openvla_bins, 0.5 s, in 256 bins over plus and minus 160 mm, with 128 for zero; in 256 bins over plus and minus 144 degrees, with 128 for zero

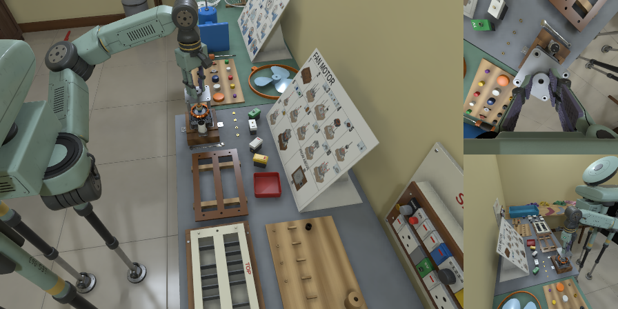R -114 -215 988, 4 66 75, -73 53 -43, 30. Base. Camera 770, -4 -66 -75

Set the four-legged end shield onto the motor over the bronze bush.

129 134 135 128 128 128 50 128 128 128
